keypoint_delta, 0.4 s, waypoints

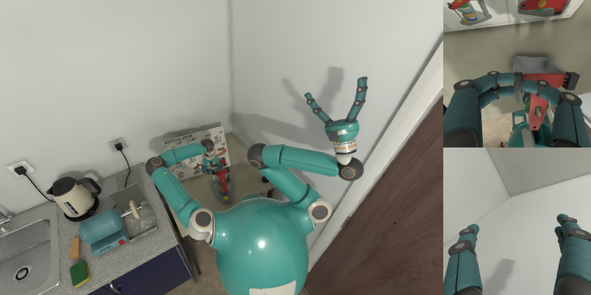R 298 363 560, -23 -77 60, 68 -56 -47, 126, tips 0 -75 146, 12 74 147, -12 74 147. L -108 1076 840, 4 100 2, 99 -5 16, 9, tips 0 15 129, 12 -11 130, -12 -11 129. Base. Camera 2045, -4 72 70, 100 5 0

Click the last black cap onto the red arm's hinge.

R500500501i500500500m500500500 L500503500516500502484502498t500508500i500491501m500491501 B500500500
